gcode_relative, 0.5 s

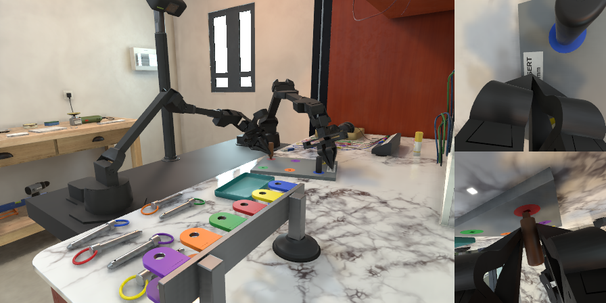R 298 79 44, 80 -1 -60, 0 100 -1, 19. L 538 78 24, 36 -13 -92, -93 2 -37, 0. Camera 835 -868 312, -60 76 -24, 79 62 -3

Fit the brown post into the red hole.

T1 G91 G1 X-0.2 Y1.8 Z-2.1 A0.7 B0.1 C0.2 S8.5
